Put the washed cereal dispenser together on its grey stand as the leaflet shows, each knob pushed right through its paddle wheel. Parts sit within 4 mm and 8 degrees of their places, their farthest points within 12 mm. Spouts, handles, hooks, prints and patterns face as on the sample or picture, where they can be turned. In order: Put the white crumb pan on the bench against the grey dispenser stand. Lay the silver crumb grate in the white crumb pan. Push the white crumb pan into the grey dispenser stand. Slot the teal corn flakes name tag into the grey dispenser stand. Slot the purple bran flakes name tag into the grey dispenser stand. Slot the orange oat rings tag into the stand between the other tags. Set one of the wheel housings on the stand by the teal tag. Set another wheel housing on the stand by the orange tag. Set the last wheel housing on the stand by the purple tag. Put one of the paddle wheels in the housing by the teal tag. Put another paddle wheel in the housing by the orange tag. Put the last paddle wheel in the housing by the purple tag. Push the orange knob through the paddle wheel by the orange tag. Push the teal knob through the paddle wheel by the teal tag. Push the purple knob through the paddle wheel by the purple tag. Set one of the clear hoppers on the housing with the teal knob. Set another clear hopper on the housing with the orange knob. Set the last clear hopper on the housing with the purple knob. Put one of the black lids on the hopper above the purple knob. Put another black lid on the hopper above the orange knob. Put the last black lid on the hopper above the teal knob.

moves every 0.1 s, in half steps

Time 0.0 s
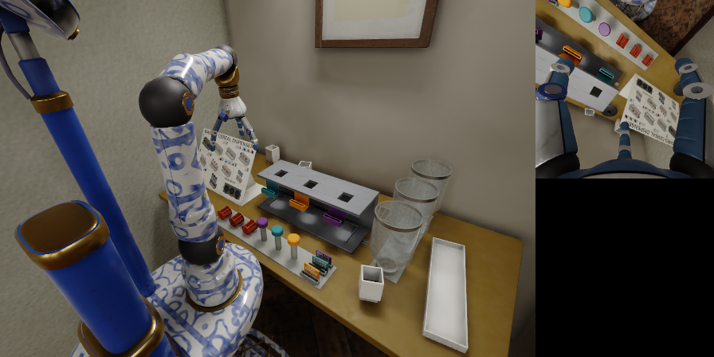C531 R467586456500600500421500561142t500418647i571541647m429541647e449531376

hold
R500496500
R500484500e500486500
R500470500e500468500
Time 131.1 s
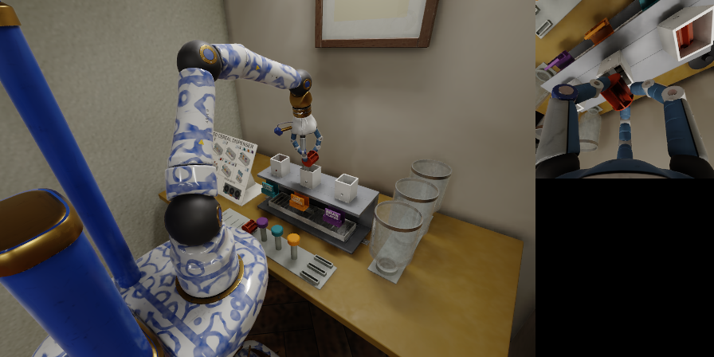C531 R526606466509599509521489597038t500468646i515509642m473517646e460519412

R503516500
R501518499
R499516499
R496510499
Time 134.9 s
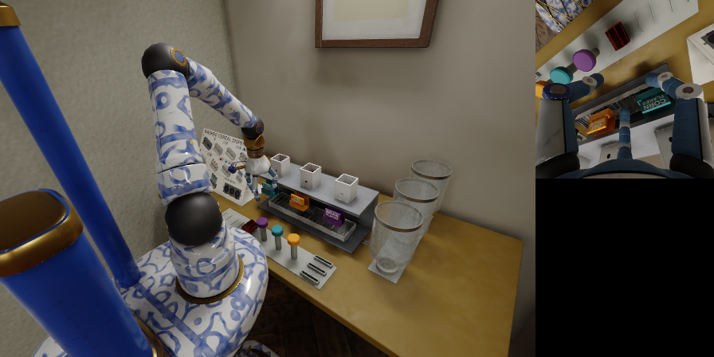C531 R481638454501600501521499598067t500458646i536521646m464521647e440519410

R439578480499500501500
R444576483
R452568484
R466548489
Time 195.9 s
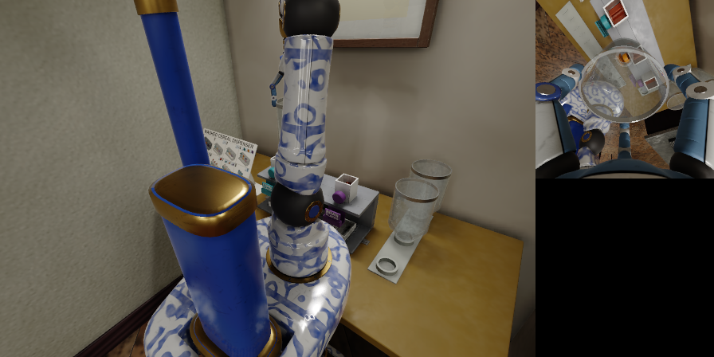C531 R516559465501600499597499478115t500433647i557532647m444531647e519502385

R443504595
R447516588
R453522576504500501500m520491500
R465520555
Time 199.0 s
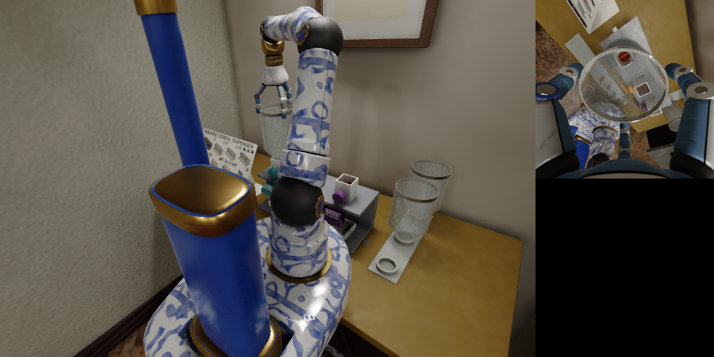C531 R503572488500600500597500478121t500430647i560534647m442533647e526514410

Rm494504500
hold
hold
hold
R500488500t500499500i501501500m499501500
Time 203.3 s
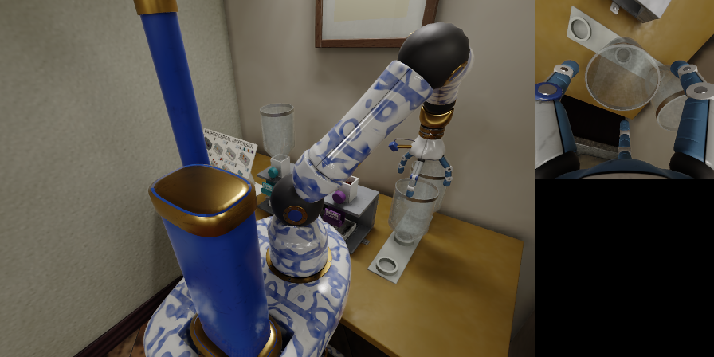C531 R606617423500600500568500573134t500425647i565538647m435537647e562519365

R497534497i496497500m504498500
R499530499t500502500i496498500m504498500
R499518499i496498500m504498500
Rt500501500i496498500m504498500
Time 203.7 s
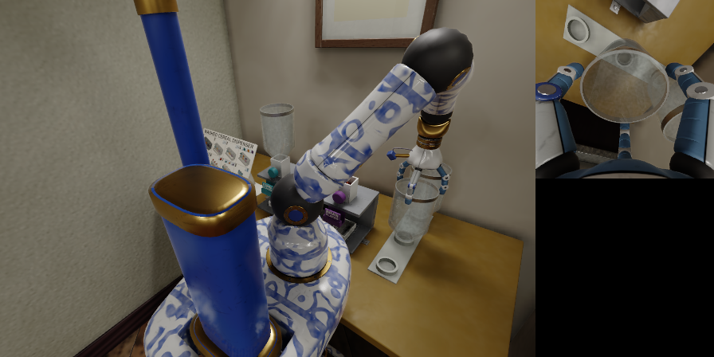C531 R606624423500600500568500573122t500430647i560534647m440535647e564521366

R500500500499498499500t500502500i496498500m504498500
Rt500503500i496498500m504498500
R500498500500500500500t500504500i501500500m499500500
Rt500501500i497498500m503498500
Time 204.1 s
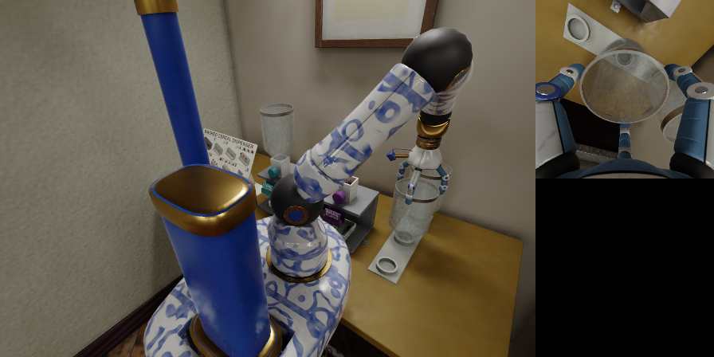C531 R606624423500600499568500574118t500432647i558533646m442533647e564521366

Rt500506501i489494501m510494501
Rt500511501i481489501m518489501
Rt500515501i480489501m520489501
R500500500
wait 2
R500490500
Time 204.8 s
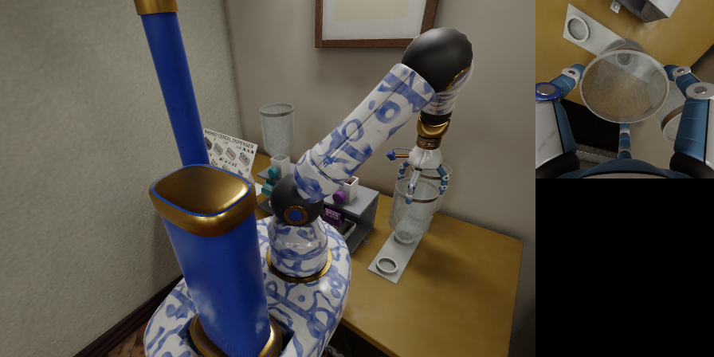C531 R606624423500600500568500574115t500433647i556532647m444532647e564521366

R500480500
R499466501
R496454502
R493432504e474480492
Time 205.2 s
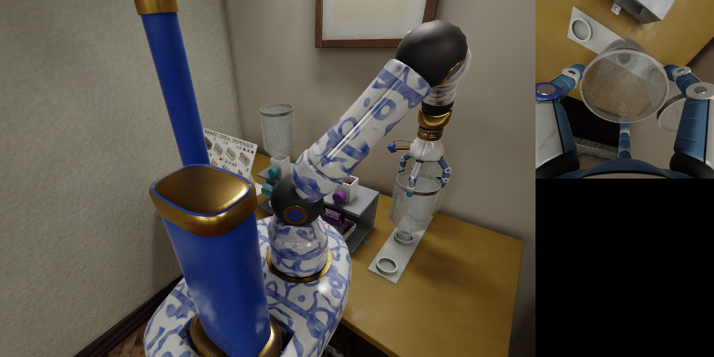C531 R606617423500600500568500574115t500433647i556532647m444532647e561518366

R486416509
R476406516499500499500
R471400525
R464402529499500499500
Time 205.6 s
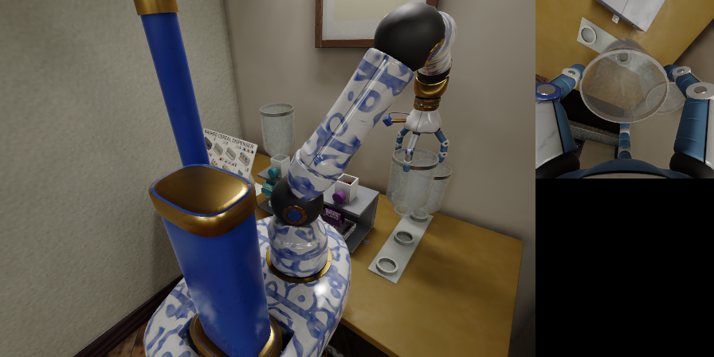C531 R601598427501600499568500574115t500433647i556532647m444532647e552512366

R457406534e459478511
R450412541
R446418545500500500500
R439426550
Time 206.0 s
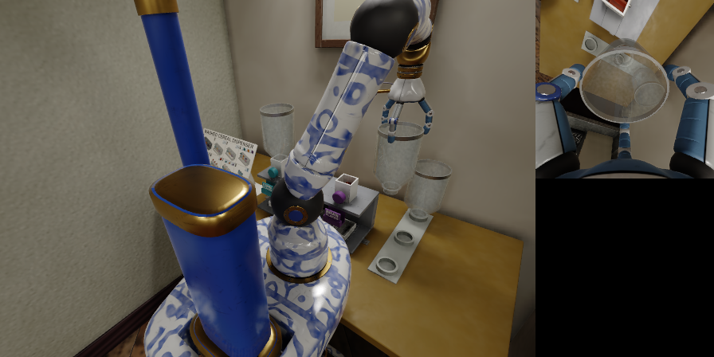C531 R589576437503600499568499574115t500433647i556532647m444532647e543507370

R434432553503500500500
R428440553
R424446552
R417454548e484496517
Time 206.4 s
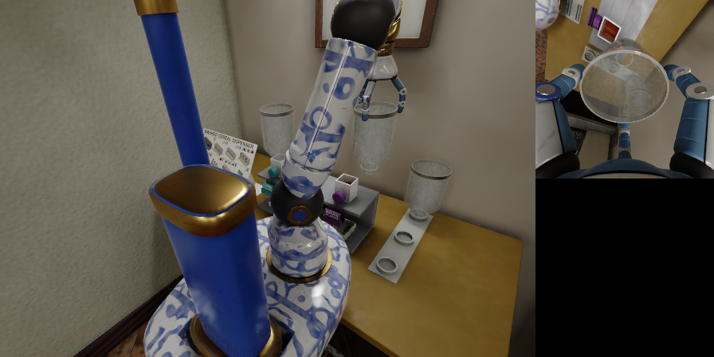C531 R573564449503600500568498574115t500433647i556532647m444532647e537505375

R411462545
R406474538500500503500
R401484536
R396494531500500503500
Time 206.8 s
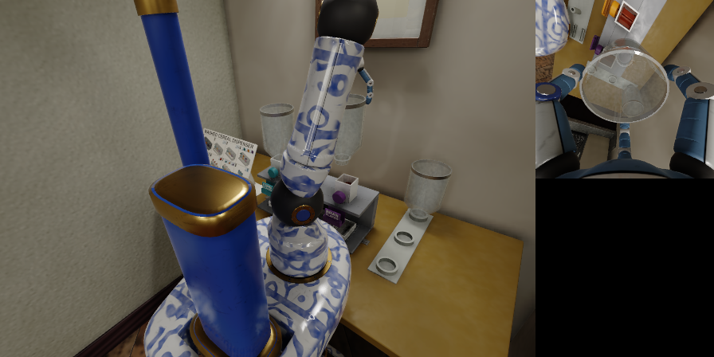C531 R552559457502600500568499573115t500433647i556532647m444532647e531504378

R399502528500500503500
R406510527
R420518524e498502514
R443516517
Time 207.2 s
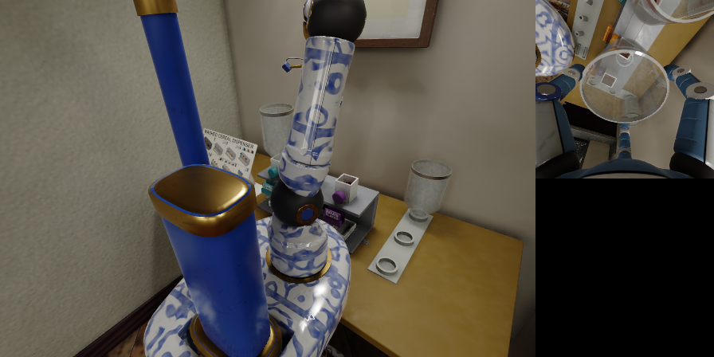C531 R533562463501600500568499573115t500433647i556532647m444532647e528503382

R468512508500500503500
R486504503
R496500502
hold
hold
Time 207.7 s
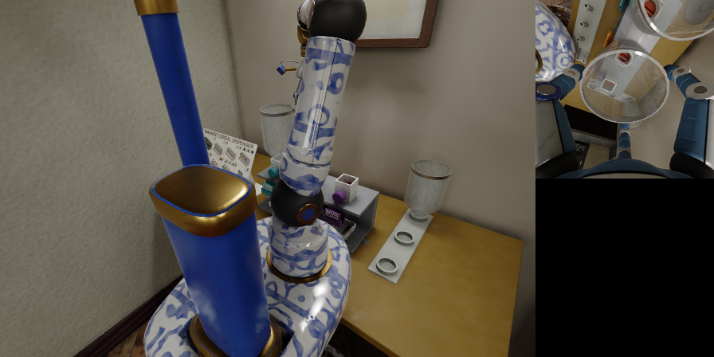C531 R530564464500600500568500573115t500433647i556532647m444532647e528504383

hold
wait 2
R501506499
R503514500
R503516500
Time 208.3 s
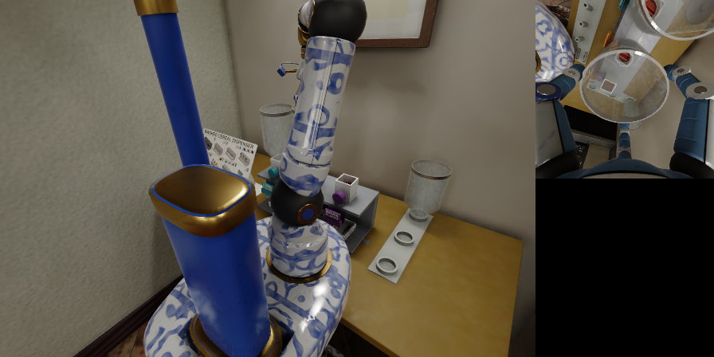C531 R530566464500600500568500573115t500433647i556532647m444532647e528504383

R500516500
R499516499
R499518499
R500514500
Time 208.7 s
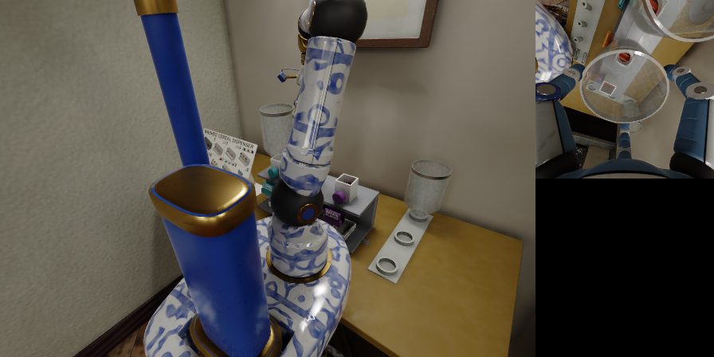C531 R530570464500600500568500573115t500433647i556532647m444532647e529504383

R500510500
hold
hold
Rt500510501i486492501m515493501
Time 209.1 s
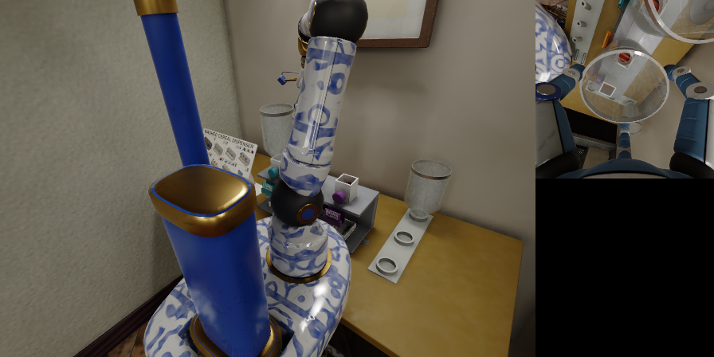C531 R530572464500600500568500573115t500433647i556532647m444532647e529504383

Rt500503501i495497501m505498501
Rt500499500i501500500m499500500
Rt500499500i501501500m499500500
Rt500498500i501501500m498501500
Rt500498500i502501500m498501500
Rt500495500i505503500m495503500
hold
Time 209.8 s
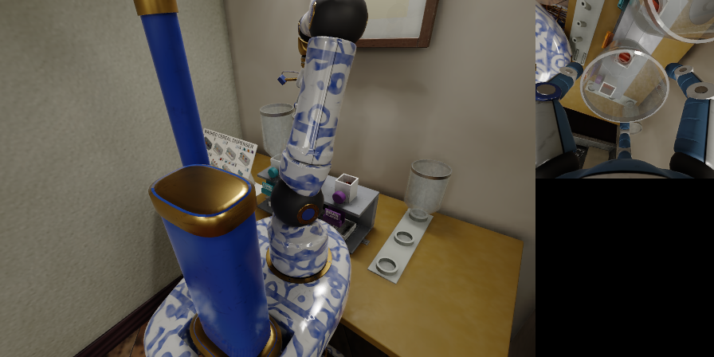C531 R530571464500600500568500573126t500428647i561535647m439535647e529504383

hold
hold
R500488500i501501500m498501500
R501474499t500498500i503502500m497502500
